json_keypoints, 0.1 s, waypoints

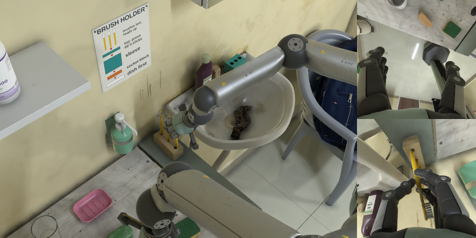R 710 -34 158, 48 -21 -85, 51 86 8, 7, tips 0 -10 145, 23 5 145, 0 15 148, -23 4 145. L 460 447 338, 0 0 -100, 0 -100 0, 126, tips 0 76 145, 23 -74 147, 0 -74 147, -23 -74 147. Base. Camera 233 755 1259, 34 -57 -75, -85 -53 1
{"right": {"points": [652.4, -9.1, 259.5, 703.6, -45.9, 156.5, 717.3, -22.9, 158.6], "thumb": [0.0, -9.9, 144.8], "index": [23.0, 4.6, 145.2], "middle": [0.0, 14.7, 147.7], "ring": [-23.0, 3.9, 145.0]}, "left": {"points": [460.4, 447.6, 457.6, 460.1, 374.2, 337.8, 460.1, 520.3, 337.5], "thumb": [0.0, 75.7, 144.9], "index": [23.0, -74.1, 146.5], "middle": [0.0, -74.1, 146.5], "ring": [-23.0, -74.1, 146.5]}, "base": [0.0, 0.0, 0.000]}

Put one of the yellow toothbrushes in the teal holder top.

{"right": {"points": [636.0, 0.6, 303.4, 688.1, -32.6, 200.1, 698.4, -15.5, 201.7], "thumb": [0.0, -2.8, 141.7], "middle": [0.0, 5.1, 144.5], "ring": [-23.0, 4.2, 145.6]}, "left": {"points": [460.0, 447.4, 458.0, 459.8, 374.2, 338.1, 459.8, 520.3, 337.9]}, "base": [0.1, 0.0, 0.000]}
